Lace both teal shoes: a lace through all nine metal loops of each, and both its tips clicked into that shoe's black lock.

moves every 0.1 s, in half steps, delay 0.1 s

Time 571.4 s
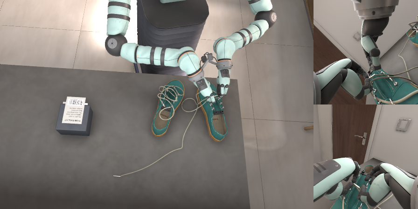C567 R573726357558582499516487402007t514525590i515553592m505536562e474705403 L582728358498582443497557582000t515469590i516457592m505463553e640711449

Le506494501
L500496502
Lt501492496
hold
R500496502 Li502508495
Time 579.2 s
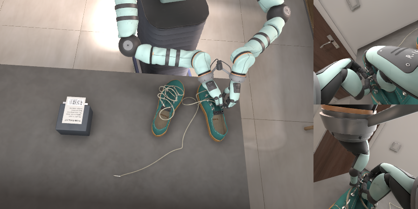C567 R580733350539583461512453413000t515532591i516543592m505538553e487708404 L585734351470594485479509597000t515468590i516457591m505464560e642695438

R498496502502500500500t500502498i500498498m500500502
R498496502504500501500t500497499i499505499m500497504 Lm500500497
Rt500494500i499509500m500499508
Rt500493501i499510500
R495490505t500496500i499506500 Lm500500498
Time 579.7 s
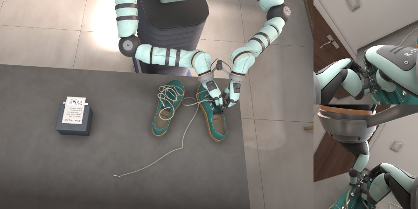C567 R580733350539584462512454412000t515530590i515548591m505535557e487708404 L585734351470594485479509597000t514468590i516458591m505463557e642695438

R494484509t500498500m500500502 L501496504
R502480511499498494500 L511494506
R512480512496498487500m500500501 L523494508m500499498
R520484512494500485500 L531490507503502494500
R527488511493500483500 L533484508506504489500
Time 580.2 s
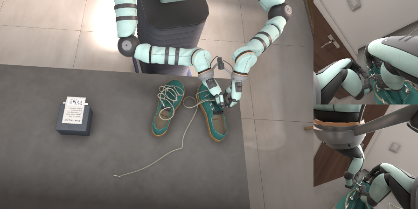C567 R581730352543582461511453413007t515525590i515553591m505536562e486708405 L587734352470594485479509597000t514468590i516458591m506463554e644694439

R523492506494500485500 L529482507507506485500
R515494505496500489500 L524482504507506485500
L514488502
L502494502501500496500
L498496502500500498500
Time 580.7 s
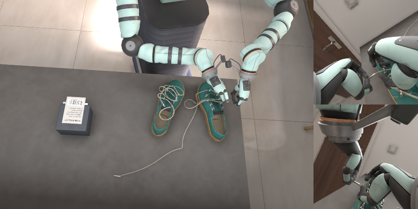C567 R586728353552575458505448415007t515525590i515554591m505536562e489711407 L595731353480597491484506598000t514468590i516458591m506462553e647689439

hold
hold
hold
hold
hold
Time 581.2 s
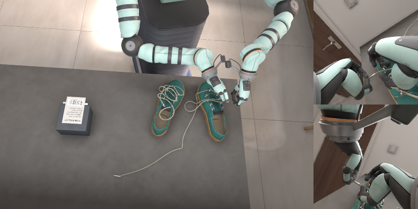C567 R586728353552575458505448415007t515525590i515554591m505536562e489711407 L595731353480598491484506599000t514468590i516458591m506462553e647688439

hold
hold
hold
R508498501496500511500e518486491
R518500501492502521500e534480490
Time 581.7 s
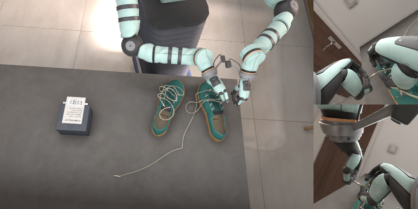C567 R587728353551575458506448415007t515525590i515554591m505536562e490710406 L595731353480598491484506599000t514468590i516458591m506462553e647689439

R519506497492502521500
R515508494496502513500t500502500i500497500
R507504497499502506500t500505500i500495500
R500498500504500503500i501495500
Ri501495500
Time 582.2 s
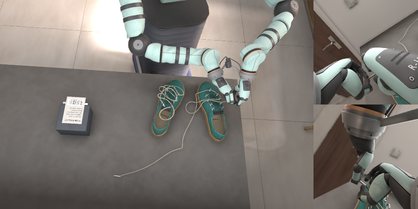C567 R590730352540579454512446417002t515528590i515550592m505536562e496708406 L595731353480598491484506599000t514468590i516458591m506462553e647688439

Rt500502500i501495500
Rt500497500i500495500
Ri500495500
Ri500495499
Ri501495499
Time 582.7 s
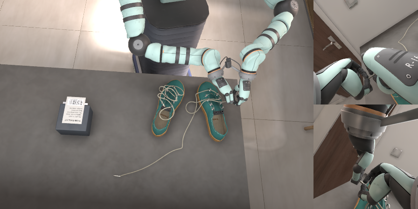C567 R590730352540580455512447416000t515527591i516543592m505536562e496707405 L595731353480598491484506599000t514468590i516458591m506462553e647689439

Rt500503499i500499499
Rt501506498i501498498m500500498
Rt501509497i501495496m500500497
Rt501505499i501496498
Rt500504499m500500497
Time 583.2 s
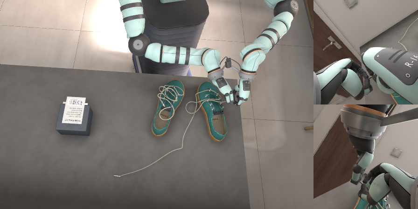C567 R590730352540580455512447416000t515530590i517542591m505536560e496707405 L595731353480598491484506599000t514468590i516458591m506462553e647689439

R499498504t500505498i500495497
Rt500506498i500494496m500500497
hold
Rt501507497i501493495m500500498
hold
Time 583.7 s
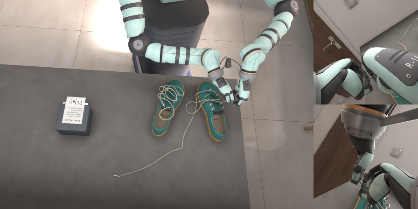C567 R590730352540580455512447416000t515531590i517542592m505536556e496708406 L595731353480598491484506599000t514468590i516458591m506462553e647689439

Rm500500498 Lt501496498i501504498
Rt501506497i502494496 L498496502504500501500t501500500i500501500
Rt500505498i501494497m500501498 Lt500501500i500499500
Ri501495497 Lt500502500i500498500
Rt501504498 L504492503t500502500i500497500
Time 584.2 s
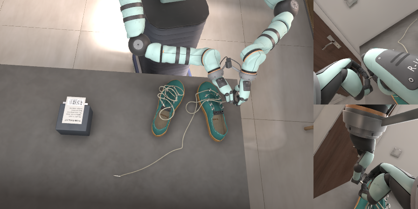C567 R590731352540580455512447416000t514531590i516542592m506537554e496708406 L595731353480598493484504599000t514470590i516457592m506462553e647688438

L511484504t500503500i499497500
L523480506500500502500t500506500i499491500m500501503
L535482508499500508500t500504500i499492500m500500505
R498488502m500500501 L537486506498500510500t500502500m500500505
R498472502 L532492505498502510500m500500505
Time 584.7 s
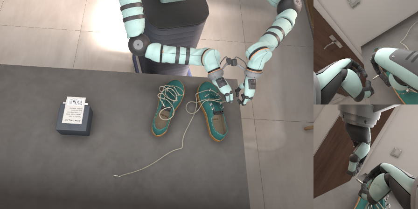C567 R590730352540580455512447416000t515531590i516542592m506537553e496707405 L601727354476597492484504599007t514475590i515448591m506463557e652686443

R496456501498502500500 L522496504499502508500m500500504
R494442501496502501500 L508498503499500504500m500500503
R490432500489504502500e500480486 L500496502
R484422499483506503500e498478486 Lm500500501
R480418499479508505500e498482487
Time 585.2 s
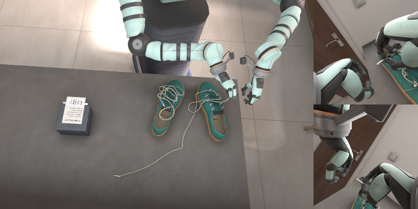C567 R589716352537578450511442419000t515531590i516542592m506537554e496704403 L605727355472596492484504599007t514475590i515447592m506463562e654686445

R478418498477510506500e500482490
R480432499479508507500e501484492
R486450500485506504500e501486494
R490470500491504503500
R494486501496502501500
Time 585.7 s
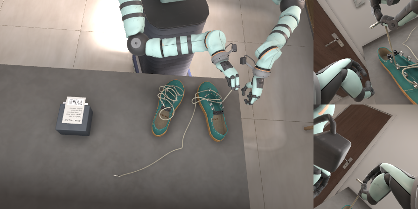C567 R584699351530570435509430429000t515531590i516542592m506537554e495700401 L605727355472596492484504599007t514475590i515447592m506463562e654686445

hold
hold
hold
hold
hold
R498486502
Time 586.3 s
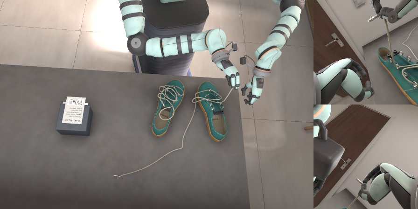C567 R584698350529569434509429430000t515531590i516542592m506537554e495700401 L605727355472596492484504599007t514475590i515447592m506463562e654686445

R498474502
R498468502
R498466502
R498464502
R498464502
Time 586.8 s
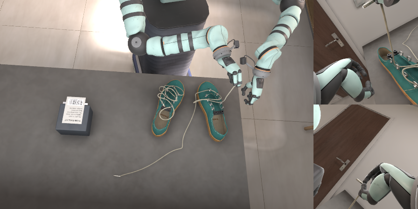C567 R584691350529569434509429430000t515531590i516542592m506537554e497698400 L605727355472596492484504599007t514475590i515447592m506463562e654686445

R497468504e503482492
R497474504
R498484502
hold
hold
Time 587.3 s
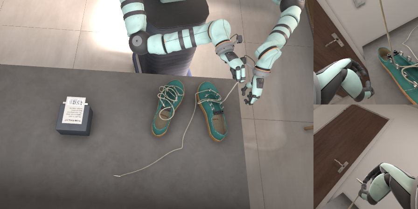C567 R584686350529569434509429430000t515531590i516542592m506537554e497695399 L605727355472596492484504599007t514475590i515447592m506463562e654686445

hold
R498488502
R498480502
R497476504
R497476504
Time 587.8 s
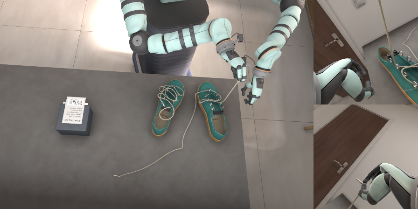C567 R584683350529569434509429430000t515531590i516542592m506537554e498694399 L605727355472596492484504599007t514475590i515447592m506463562e654686445

R498478502
R498480502
R498484502
hold
hold
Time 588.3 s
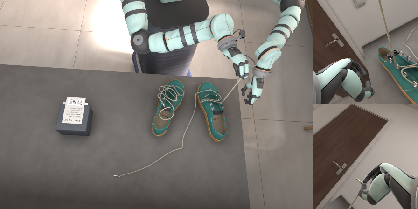C567 R584679350529569434509429430000t515531590i516542592m506537554e499693398 L605727355472596492484504599007t514475590i515447592m506463562e654686445

hold
R480506509504500499500 L490496500494500499500
R463514514509498497500e467518501 L480494499489500496500
R444522521513496494500e449528503 L472492499485502493500
R427532526519496493500e437540510 L468492499483502493500
R420542527523496494500e430544517 L466492498481502495500
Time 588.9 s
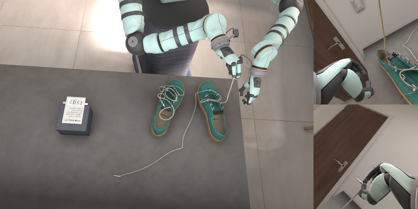C567 R575684354533573440508435425000t515531590i516542592m506537554e488700399 L601726354475595483485513598007t514475590i515447592m506463562e652689444

R425552524523496494500e427542524 L466492496479502494500
R436566516523496494500e431538527 L468494497479502492500
R450580508525496494500e436534528 L468496497479502492500
R464588498525496494500e445528527 L466496496479502492500
R475590490523496494500e455520525 L468496495481502493500
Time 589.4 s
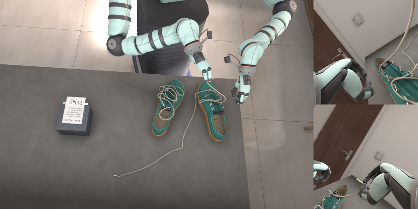C567 R559702359540582460508453412000t515531590i516542592m506537554e470710407 L592725352480592466489533594007t514475590i515447592m506463562e648696444

R485590479523496494500e469512517 L466498494481504493500
R496582467524496492500e483502507 L466500496479502492500
R502564443524494492500 L468500495479502492500
R507542426524494492500 L468500495479502494500
R522532441523496494500 L466504494479502494500
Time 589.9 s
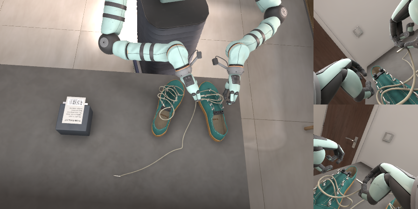C567 R557725348547586481510473404000t515531590i516542592m506537554e467709407 L584725349486585449494550586007t514475590i515447592m506463562e642704444

R538530466519496493500 L468502495481502493500
R542524489515496494500 L474500498485502493500e481514495
R534514502509498497500 L482500499489502496500
R519506505504500499500 L490498500492502499500
hold
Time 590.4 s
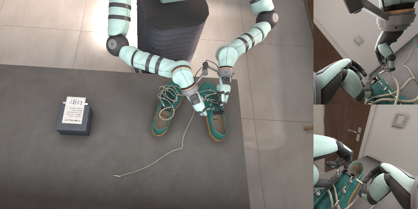C567 R565732342551586495512487402000t515531590i516542592m506537554e475707404 L577726347489578438498562579007t514475590i515447592m506463562e637708443

hold
hold
Rt500503499i501497498m500500501
Rm500500502
hold
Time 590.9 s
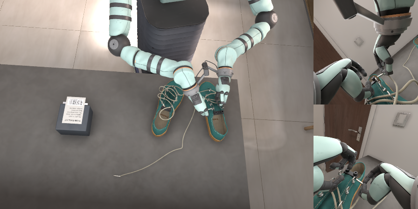C567 R566732342551586496512488401000t515530590i516542592m506537555e476707404 L577726347489577437499563578007t514475590i515447592m506463562e637709443

R502496502m500500502 L502496500
hold
R500496502
hold
hold
R500500502500502502500 L496500499506496499500
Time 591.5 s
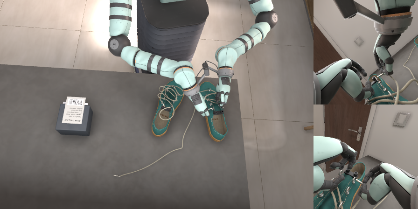C567 R566732342551586496512488401000t515530590i517542592m505537557e476707404 L577726347489577437498563578007t514475590i515447592m506463562e637708443

R502502502499504504500 L494502497513492496500
R502500502499502504500 L493504495515490494500
R502498502 L493504495517490495500
R508496503 L493506493517490497500
R515492507 L495508493513490496500
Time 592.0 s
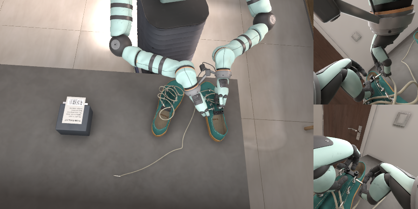C567 R567733342549587495511488401000t515530590i517542592m505537557e478707404 L576728345496585447494553585007t514475590i515447592m506463562e631707438

R519490507 L497508493507494497500
R517492507 L499508496504498499500
R510494504
R502496502 L500498502
hold
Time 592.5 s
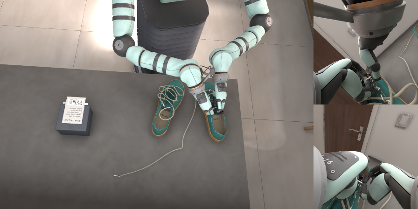C567 R571732343549587495511488401000t515530590i517542592m505537557e481707404 L576731344499588452492548587007t514475590i515447592m506463562e629707437

hold
R500496502 L500496502502500500500t500498500i500503500
Lt500495500i500505500
L500496502502500500500
Li501505500
Lt501498500i501505500
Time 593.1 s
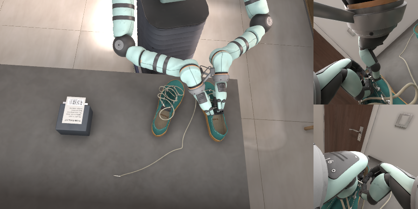C567 R571732343549587495511488401000t515530590i517542592m505537557e481707404 L576731344499588453491546588001t514471590i515451592m506463562e629707436

Lt500498500i500505500
Lt500497500i500504500
Lt500501500i500501500
L500498502t501498498i501503498
Lt501495497i501505496m500500497
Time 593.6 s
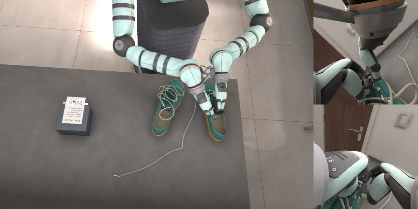C567 R571732343549587495511488401000t515530590i517542592m505537557e481707404 L576731344499588453492546588000t514470591i516456592m506463562e629707436

Lt501493496i501507495
hold
Lt500493497i501506497m500500497
R500496502502500500500t500502499i500498498m500499501 Lt500494497
Rt500499499i499503499m500499503 Lt501495498i501505498m500500497
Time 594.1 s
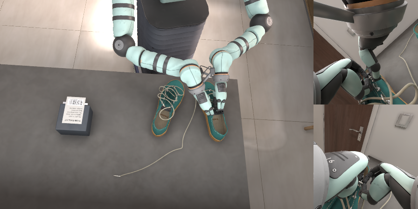C567 R571732343549587495511488401000t515530590i517542592m505537557e481707404 L576731344499588453492546588000t515468590i516457591m506463558e629707436

R500496502502498500500t500496500i499509500m500500504 Lm500500497
Rt500495500i499511500m500500504
R498494502i499508501 Li501504498m500500498
R493486503i499504500 Lm500500498
R495478503502500498500 L505494505t500496498m500499498
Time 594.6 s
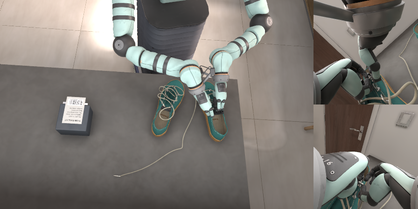C567 R571731343549587497512489401006t515526590i515553592m506536562e481706403 L576731344499588453492546588000t515469590i517457592m506463554e629707436

R505474505503498494500 L517490507
R517472507504496490500 L527486509498502500500
R525476508506496489500 L533482510494504499500e535486510
R523482506506496491500 L531478509492508499500
R518486503503496492500 L527478507490510498500
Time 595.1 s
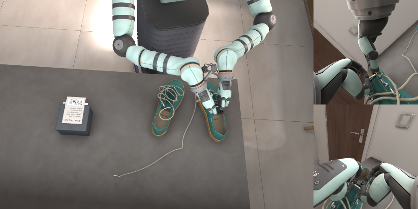C567 R574726344555583501514493401007t515526590i515553591m506536562e482705402 L582728345498587451494549587000t515469590i517457592m506462553e636704439

R511488504501498494500 L517484505492508501500
L505490505
hold
hold
hold
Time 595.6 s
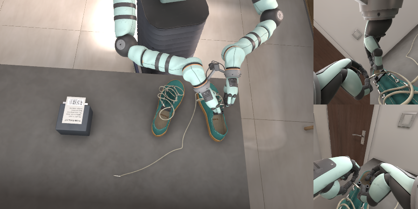C567 R577724345558582503515493401007t515526590i515553591m506536562e483705402 L585726346496585447498553585000t515469590i517457592m506462553e640704441

hold
R509500508507510507500
R516504511511518516500e540484493
R519510509509516516500
R517512509507512509500t500503500i500497500
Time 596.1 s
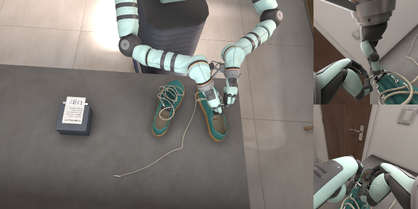C567 R579726346551586503506500400007t515526590i515553591m506536562e489703401 L585726346496585447498553585000t515469590i517457592m506462553e640704441

R509508506505506505500t500505500i500495500
R502500502506500503500
Ri501495500
Rt500502500i501495500
Rt500502500i501495500
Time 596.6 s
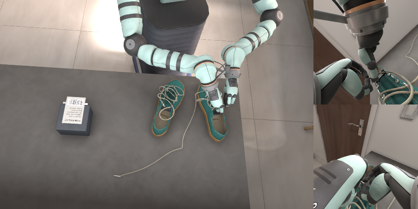C567 R581727346549587505503504400000t515530590i516547592m506536562e492702401 L585726346496585447498553585000t515469590i517457592m506462553e640704441

Rt500497500i500495500
Rt500500499i500499499
Rt501504497i501498497m500500498
Rt501508497i501495496m500500497
hold
